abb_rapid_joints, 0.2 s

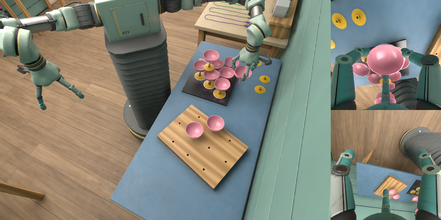R joints 122 58 -102 105 -114 126 58, 437 -329 386, 0 0 -100, -57 82 0, 142, tips 0 -82 147, 71 41 147, -71 41 147. L joints 87 83 -90 106 -125 106 -34, 386 494 192, 0 0 -100, 91 -40 0, 76, tips 0 45 146, 40 -23 146, -40 -24 146. Torso joints 383. Base. Camera 986 0 952, -54 6 -84, 23 97 -8
T_ROB_R: MoveAbsJ [122.5,57.8,-101.5,104.9,-113.8,125.9,58.1], vmax, fine, tool0;
T_ROB_R: g_MoveTo 142.1;
T_ROB_R: Set_thumb [0.0,-81.8,146.7];
T_ROB_R: Set_index [70.7,40.8,146.7];
T_ROB_R: Set_middle [-70.7,40.8,146.7];
T_ROB_L: MoveAbsJ [87.2,82.8,-89.9,106.0,-124.6,105.9,-34.1], vmax, fine, tool0;
T_ROB_L: g_MoveTo 76.4;
T_ROB_L: Set_thumb [0.0,45.4,146.3];
T_ROB_L: Set_index [40.4,-23.2,146.4];
T_ROB_L: Set_middle [-40.1,-23.6,146.5];
Set_torso [382.6];
Set_base [0.0,0.0,0.0];

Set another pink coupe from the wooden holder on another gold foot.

T_ROB_L: MoveAbsJ [85.6,91.4,-90.0,104.4,-123.9,103.6,-38.7], vmax, fine, tool0;
T_ROB_L: g_MoveTo 61.4;
T_ROB_L: Set_thumb [0.0,32.8,143.7];
T_ROB_L: Set_index [23.0,-13.6,142.7];
T_ROB_L: Set_middle [-23.3,-13.7,142.8];
Set_base [0.1,0.0,0.0];
